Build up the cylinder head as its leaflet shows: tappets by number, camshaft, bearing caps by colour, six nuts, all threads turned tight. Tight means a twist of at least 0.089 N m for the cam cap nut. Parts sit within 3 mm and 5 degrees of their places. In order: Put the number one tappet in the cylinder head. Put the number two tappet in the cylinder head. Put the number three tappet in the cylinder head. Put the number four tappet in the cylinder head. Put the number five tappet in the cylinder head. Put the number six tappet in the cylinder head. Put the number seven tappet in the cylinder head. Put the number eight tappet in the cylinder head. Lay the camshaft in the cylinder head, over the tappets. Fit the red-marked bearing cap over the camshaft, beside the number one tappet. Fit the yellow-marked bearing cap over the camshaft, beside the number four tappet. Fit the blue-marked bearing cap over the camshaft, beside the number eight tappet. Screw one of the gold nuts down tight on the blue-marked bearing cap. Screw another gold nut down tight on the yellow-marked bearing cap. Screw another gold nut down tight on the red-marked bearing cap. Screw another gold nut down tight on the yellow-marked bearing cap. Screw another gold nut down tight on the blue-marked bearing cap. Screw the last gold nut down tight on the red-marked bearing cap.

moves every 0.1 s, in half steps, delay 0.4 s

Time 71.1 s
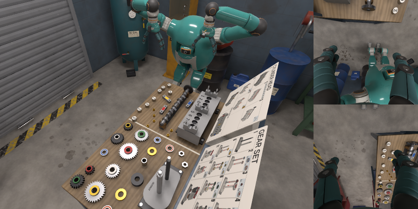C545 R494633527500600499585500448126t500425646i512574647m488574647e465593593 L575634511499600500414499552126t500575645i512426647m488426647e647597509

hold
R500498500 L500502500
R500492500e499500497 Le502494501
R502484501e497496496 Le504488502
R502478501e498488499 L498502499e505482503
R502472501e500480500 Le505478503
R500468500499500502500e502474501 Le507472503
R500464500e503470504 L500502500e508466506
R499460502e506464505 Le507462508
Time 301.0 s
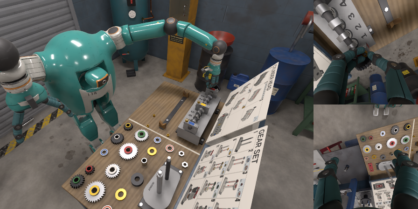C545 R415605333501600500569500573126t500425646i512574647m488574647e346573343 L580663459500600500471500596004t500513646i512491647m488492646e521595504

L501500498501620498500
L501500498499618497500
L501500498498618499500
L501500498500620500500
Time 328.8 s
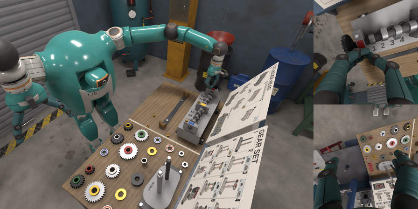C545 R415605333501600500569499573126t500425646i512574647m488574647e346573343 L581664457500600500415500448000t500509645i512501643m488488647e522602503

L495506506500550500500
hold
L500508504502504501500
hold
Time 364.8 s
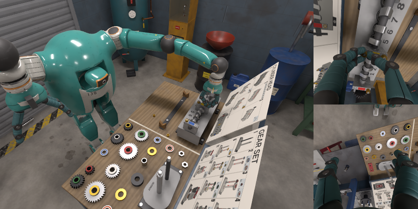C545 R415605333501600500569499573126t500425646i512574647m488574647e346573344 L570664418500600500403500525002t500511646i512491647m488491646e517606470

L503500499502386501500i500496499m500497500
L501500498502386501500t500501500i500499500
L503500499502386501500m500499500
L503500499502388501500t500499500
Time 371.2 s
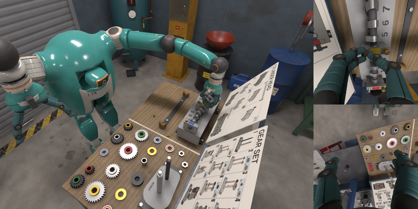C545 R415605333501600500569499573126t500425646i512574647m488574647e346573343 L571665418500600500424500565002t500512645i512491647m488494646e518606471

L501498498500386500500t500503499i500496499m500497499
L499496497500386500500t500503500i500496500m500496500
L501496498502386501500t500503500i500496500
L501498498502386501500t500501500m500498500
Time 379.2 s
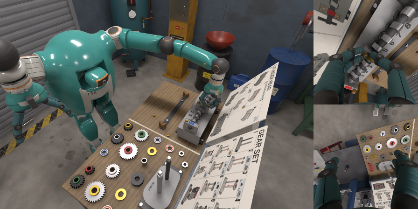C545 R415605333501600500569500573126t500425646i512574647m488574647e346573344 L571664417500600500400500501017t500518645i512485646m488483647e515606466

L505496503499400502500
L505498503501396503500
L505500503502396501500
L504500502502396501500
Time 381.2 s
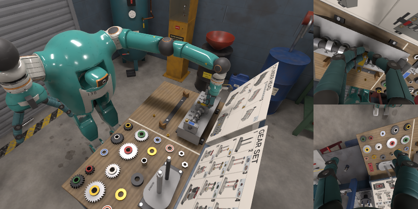C545 R415605333501600500569500573126t500425646i512574647m488574647e346573344 L572664418500600500478500402007t500513646i512490646m488487647e514606464

Lt500483493i500509495m500514495
Lt500484492m500514494
Lt500485493i500506497m500515494
Lm500516493
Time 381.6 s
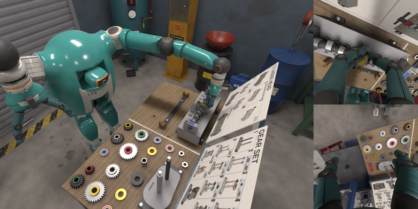C545 R415605333501600500569500573126t500425646i512574647m488574647e346573344 L572664418500600500478500402004t500513645i512495646m488487647e514606465

hold
L502500501500506500500
L500500500498540499500
L499500497498578499500
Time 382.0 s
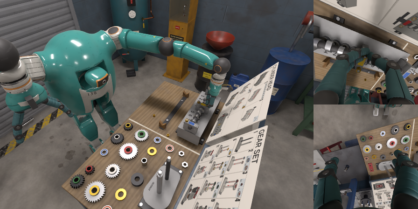C545 R415605333501600500569500573126t500425646i512574647m488574647e346573344 L572664417500600500478500402000t500510645i512501643m488488647e514606464

L497500496498596499500
L496500498499600497500
L496500498499602497500
L496500498500602500500
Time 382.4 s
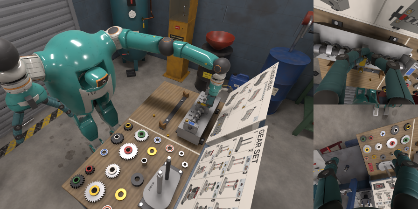C545 R415605333501600500569499573126t500425646i512574647m488574647e346573344 L572664417500600500458499409000t500510645i512501643m488488647e514606465

L496500500500600500500
L496500500498598499500
L494500504500594500500
L494500508500582500500
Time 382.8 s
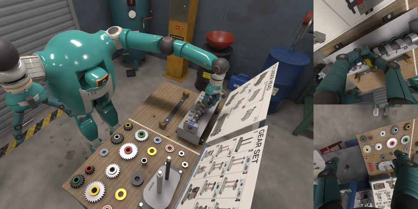C545 R415605333501600500569500573126t500425646i512574647m488574647e346573344 L571664416500600500407500463000t500510645i512501643m488488647e515606466

L498500508500550500500
L501500507500518500500
hold
hold
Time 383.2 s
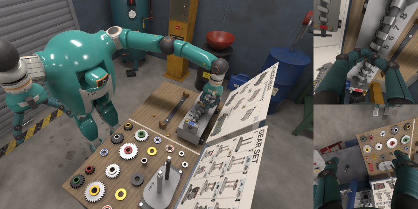C545 R415606333501600500569499573126t500425646i512574647m488574647e346573344 L570664415501600500406501533000t500508644i512501643m488488647e516606467

L502502510502498501500t500488494m500515494
L502500510t500493496i500499500m500511496
Lt500503500i500490503m500502499
L503500508t500510501i500485503m500497499
Lt500511502i500486503m500497499
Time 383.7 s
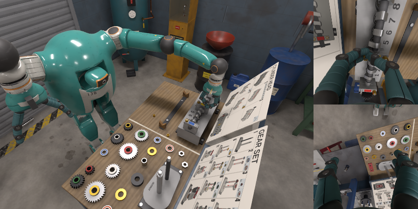C545 R415606333501600500569499573126t500425646i512574647m488574647e346573344 L570664415501600499412501547000t500507644i512500643m488488647e516606469

Lt500509502m500497499
Lt500504501m500498500
Lt500501500
Lt500499500
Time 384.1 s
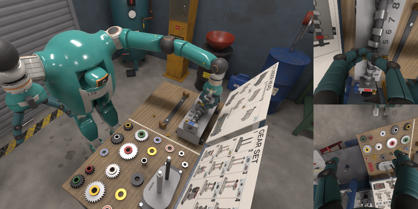C545 R415606333501600500569499573126t500425646i512574647m488574647e346573344 L570664416500600500412500547005t500511644i512492645m488486647e516606469

hold
L500498500
L498494499
L500494500
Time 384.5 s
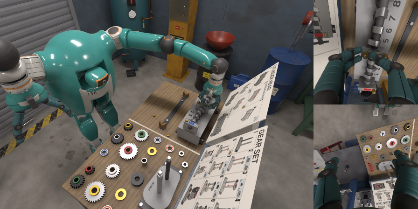C545 R415606333501600500569500573126t500425646i512574647m488574647e346573344 L570664417500600500411500546018t500519645i512484647m488483646e516606469

L500496500
hold
hold
hold
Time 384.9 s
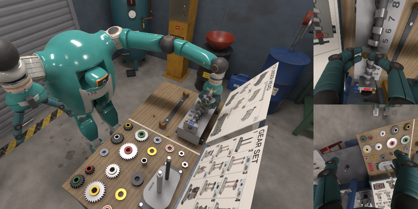C545 R415605333501600500569500573126t500425646i512574647m488574647e346573344 L570663417500600500411500547017t500518645i512484647m488483646e516606469

L502502505500458500500
L504504511500416500500
L503502508502400501500
L500500500501400503500
L500500496500400500500
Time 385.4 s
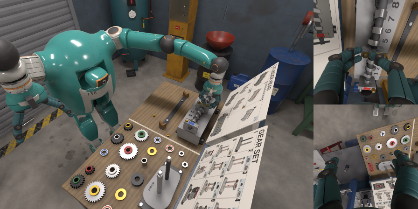C545 R415605333501600500569500573126t500425646i512574647m488574647e346573344 L570663417500600500411500546017t500518645i512484647m488483646e516606469

L502500496500402500500
L503500499502402501500
L501500498502400501500
L501502498502400501500
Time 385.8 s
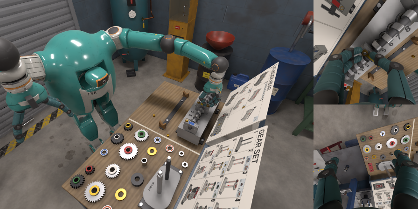C545 R415605333501600500569500573126t500425646i512574647m488574647e346573344 L570664418500600500402500479017t500518645i512484647m488483646e517606470

L502502501502400501500
L504504502502400501500
L504504502500406500500e501494503
L500502500500442500500
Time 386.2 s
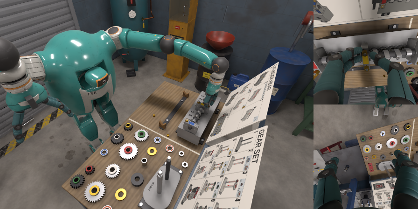C545 R415605333501600500569500573126t500425646i512574647m488574647e346573344 L571664417500600500443500418017t500518645i512484647m488483646e516606468

L500500500
hold
hold
L505500503t500496500i500504500m500503500
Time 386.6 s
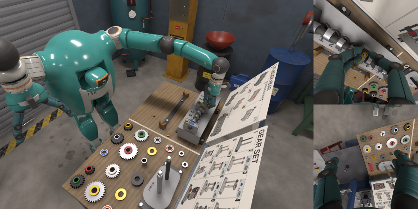C545 R415606333501600500569500573126t500425646i512574647m488574647e346573344 L571664417500600500513500401017t500518645i512484647m488483646e516605468

L508500506t500495500i500505500m500504500
L506500505t500495500i500505500m500504500
Lt500495500i500505500m500504500
Lt500499500i500505500m500504500
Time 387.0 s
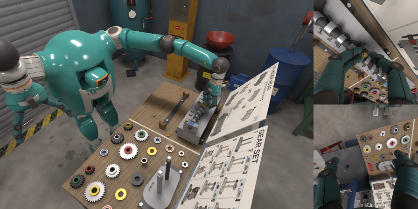C545 R415605333501600500569500573126t500425646i512574647m488574647e346573344 L571664417500600500521500402017t500518645i512484647m488483646e516605467

Li500505500m500499500
Lt500501500i500505500m500499500
Lt500492497i500504498m500505498
Lt500486494i500507496m500510496
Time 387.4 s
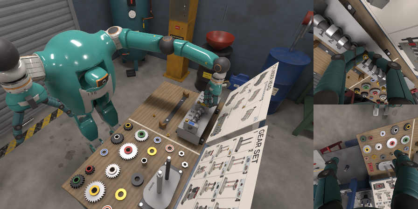C545 R415605333501600500569500573126t500425646i512574647m488574647e346573344 L573664418500600500521500402008t500513646i512489647m488487646e515606466

L500500500t500489495i500504497m500508497
Lt500491497i500501499
Lt500491496i500500499m500509497
Lt500489495i500502499m500510496
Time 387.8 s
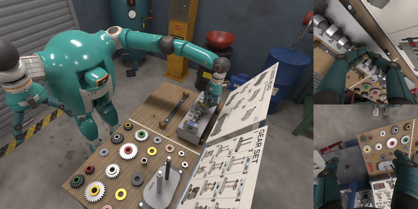C545 R415605333501600500569500573126t500425646i512574647m488574647e346573344 L573664418500600500521500402005t500513646i512495646m488487646e515606466

Lt500487494i500503499m500511496
Lt500485493i500504499m500513495
L499500502500506500500t500484492i500504498m500514494
L500500500500540500500
L499500497500576500500m500515494
L497500496498596499500
L497500496498602499500t500485493i500503499
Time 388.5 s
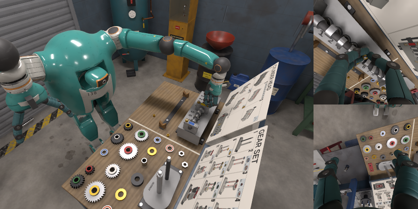C545 R415606333501600500569500573126t500425646i512574647m488574647e346573344 L573664418500600500521500402000t500510645i512500643m488488646e515606466

L499500497499602497500m500514494
L496502498501602498500m500516493
L494502499500602500500
L493502501500600500500t500487494m500516493
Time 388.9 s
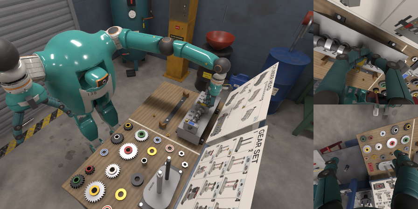C545 R415606333501600500569499573126t500425646i512574647m488574647e346573344 L572664417500600500474500404000t500509645i512501642m488488646e514606465

L495504502498596499500
L497506501500586500500m500516493
L498510499500552500500t500491496i500503499m500510497
hold
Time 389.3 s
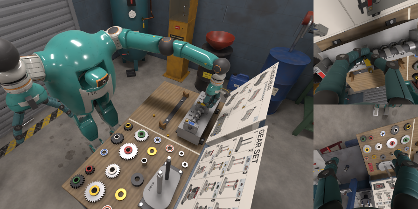C545 R415606333501600500569499573126t500425646i512574647m488574647e346573344 L572664416500600500415500448000t500508644i512501643m488487647e514606464

Lt500490495i500504498m500510497
Lt500489494i500505498m500510496
hold
L498510499t500494497i500500499m500506498
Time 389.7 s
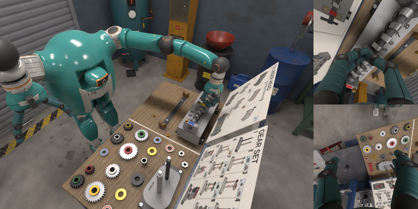C545 R415606333501600500569499573126t500425646i512574647m488574647e346573344 L571663417500600500400501503000t500506643i512500643m488491645e515605466

Lt500504500i500491502m500498500
Lt500511502i500485503m500493501
Lt500513502i500486503m500491501
Lt500514503m500491502
L501504498500502500500t500508502m500494502
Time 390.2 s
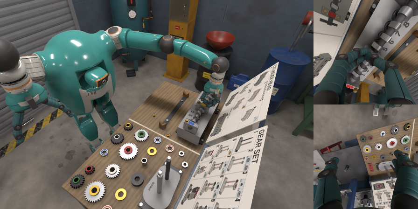C545 R415606333501600500569499573126t500425646i512574647m488574647e346573344 L571663417501600500400501504000t500506643i512499643m488491645e516605467

Lt500501501m500499501
Lt500498500m500501500
L498500499
L500498500
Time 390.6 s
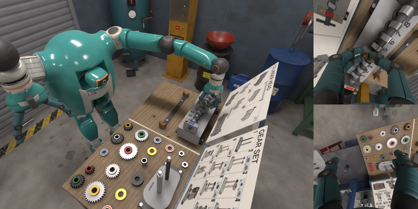C545 R415606333501600500569500573126t500425646i512574647m488574647e346573344 L571664416500600500400500504018t500519645i512484646m488483646e516606467

L500496500
L500496500
hold
L500498500
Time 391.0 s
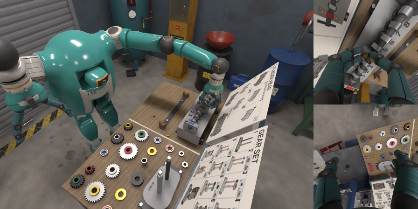C545 R415605333501600500569500573126t500425646i512574647m488574647e346573344 L571664416500600500400500505018t500518646i512484646m488483647e515606467

hold
hold
L496480500500498500500t500504500i500496500m500496500
L489462499500494500500t500508500i500491500m500492500
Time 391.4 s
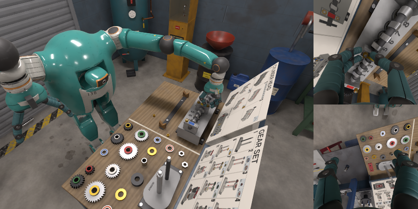C545 R415605333501600500569500573126t500425646i512574647m488574647e346573344 L571663416500600500400500505018t500518646i512484646m488483647e515605467

L469468495500480500500i500492500
L444486492502468501500
L428500489502460501500
L412516485502448501500
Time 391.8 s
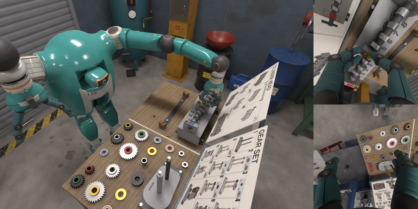C545 R415605333501600500569500573126t500425646i512574647m488574647e346573344 L570660416500600500400500504022t500520646i512482646m488481647e516604467

L396532482502440501500
L389538482502436501500
L389536482499434502500e503496512
L388536481499434502500
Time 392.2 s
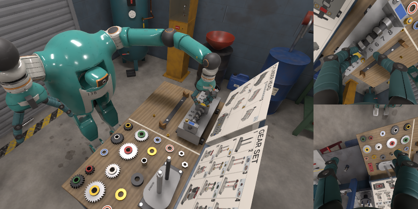C545 R415605333501600500569499573126t500425646i512574647m488574647e346573344 L557658414501600500402501478034t500526646i512475647m488475647e518600476

L389536482500436500500
L392536481500438500500
L402534483502442501500
L421528485501452503500
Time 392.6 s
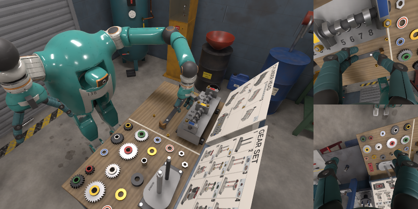C545 R415605333501600500569499573126t500425646i512574647m488574647e346573344 L533666409500600500424500435034t500526646i512475647m488475647e520599482

L445518490499466502500
L473508496500482500500
L492502498
hold
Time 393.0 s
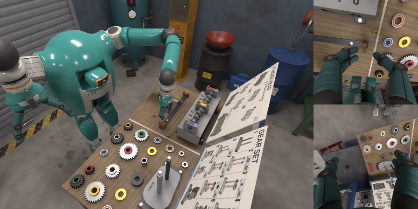C545 R415605333501600500569500573126t500425646i512574647m488574647e346573344 L511673405500600501459501409034t500526646i512475647m488475647e519600478

hold
B502501500
B512503498
B526505497
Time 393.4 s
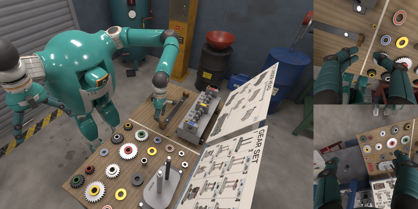C545 R415605333501600500569500573126t500425646i512574647m488574647e346573344 L505675404500600500470500405034t500526646i512475647m488475647e518601476

B535507496
B534507496
B523505497
hold
hold
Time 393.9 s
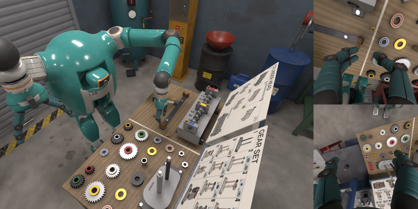C545 R418605331502600499569499572126t500425646i512574647m488574647e350573341 L509674401500600500469500405034t500526646i512475647m488475647e523601472

hold
hold
hold
L503502499
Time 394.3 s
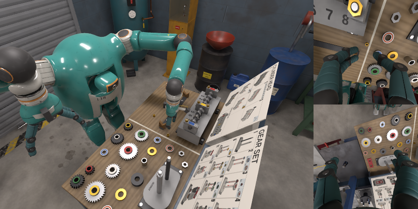C545 R429606324500600500570500572126t500425646i512574647m488574647e358573336 L519675394499600501468500405034t500526646i512475647m488475647e532601466

hold
hold
hold
hold
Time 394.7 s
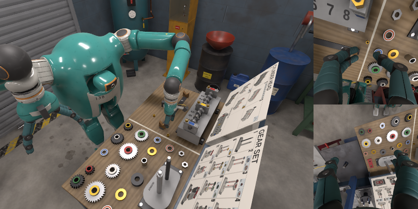C545 R427606325501600500570500572126t500425646i512574647m488574647e357573336 L518675395500600501468500405034t500526646i512475647m488475647e532601466

L501506498500478500500
L500510500500454500500
L500518500500430500500
L503524499500412500500
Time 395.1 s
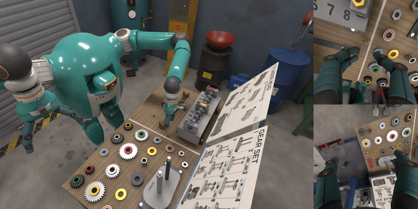C545 R427605325501600500570500572126t500425646i512574647m488574647e357573336 L518675395500600500468500405034t500526646i512475647m488475647e532601466

L504526497501402498500
L504526497501396498500
L501534498498398499500
L501544498498408499500e499514493
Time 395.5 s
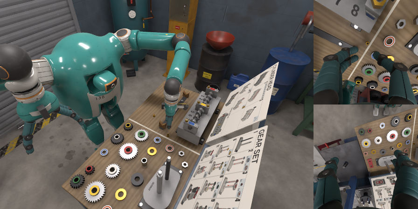C545 R427605325501600500570500572126t500425646i512574647m488574647e358573336 L518677395500600500499500400034t500526646i512475647m488475647e532602466

L500548500500442500500
L501542498500478500500
L500526500
L500508500
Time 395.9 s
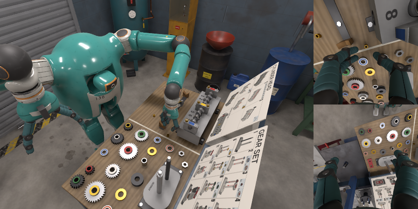C545 R427605325501600500570500572126t500425646i512574647m488574647e358573336 L518683394500600500568500427034t500526646i512475647m488475647e532605465

L500500500500500500500
hold
R500500500
hold
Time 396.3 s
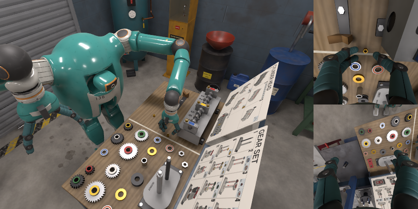C545 R427606325501600500570500572126t500425646i512574647m488574647e358573336 L518692394500600500585500447034t500526646i512475647m488475647e531608463

hold
L499510497
L497520492500498500500
L498526490
L499528493
L499524497
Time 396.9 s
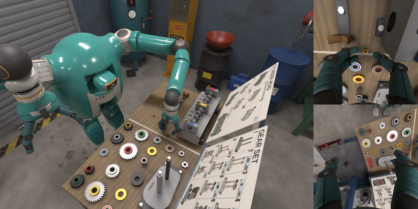C545 R427605325501600500570500572126t500425646i512574647m488574647e358573336 L518692394500600500585500447034t500526646i512475647m488475647e531608463

L500516500
L500508500
hold
L502502501
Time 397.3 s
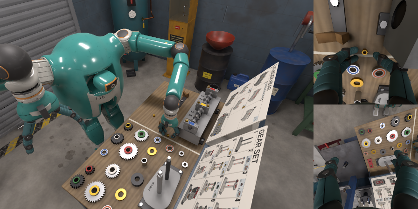C545 R427605325501600500570500572126t500425646i512574647m488574647e358573336 L518698392500600500585500448034t500526646i512475647m488475647e531612461

hold
L503502504
hold
hold
hold
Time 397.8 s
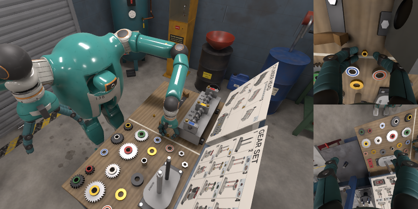C545 R427605325501600500570500572126t500425646i512574647m488574647e358573336 L518699392500600500585500448034t500526645i512475647m488475647e530613461

Lt500495500i500505500m500505500
L501504503
Lt500495500i500505500m500505500
Lt500495500i500505500m500505500
Lt500495500i500505500m500505500
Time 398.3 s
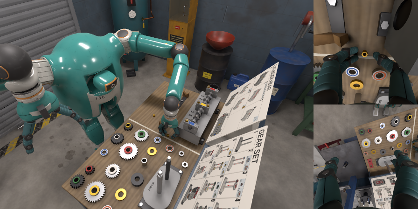C545 R427605325501600500570500572126t500425646i512574647m488574647e358573336 L518699393500600500585500448034t500526645i512475647m488475647e531613461

Lt500495500i500505500m500505500
Lt500495500i500505500m500505500
Lt500495500i500505500m500505500
Lt500495500i500505500m500505500
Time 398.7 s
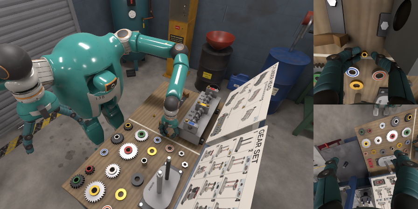C545 R427605325501600500570500572126t500425646i512574647m488574647e358573336 L518699393500600500585500448022t500520646i512481647m488481647e531613461

Lt500495500i500505500m500505500
Lt500495500i500505500m500505500
Lt500499500i500505500m500502500
Lt500497499i500502499m500502499
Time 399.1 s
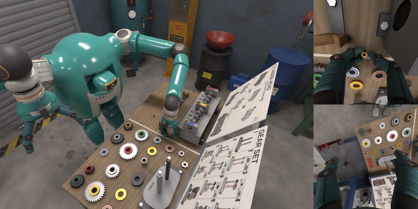C545 R427605325501600500570500572126t500425646i512574647m488574647e358573336 L518699393500600500585500448011t500515646i512487647m488487647e531613461

Lt500494497i500503498m500504498
Lt500490496i500504497m500507497
Lt500492496
Lt500493497i500504498
